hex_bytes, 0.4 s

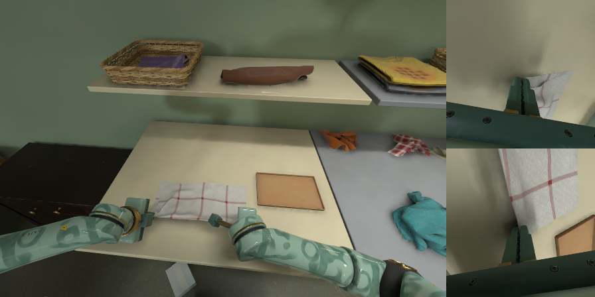R 63 566 210, 4 89 45, 9 -45 89, 2. L -241 568 240, 5 89 46, 9 -46 88, 2. Base. Head 6 46. Camera 1407, 0 72 70, 100 0 0

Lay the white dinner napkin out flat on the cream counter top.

7F87F57F9800800800F917FB7EF7FD800800800FA3800800800800800
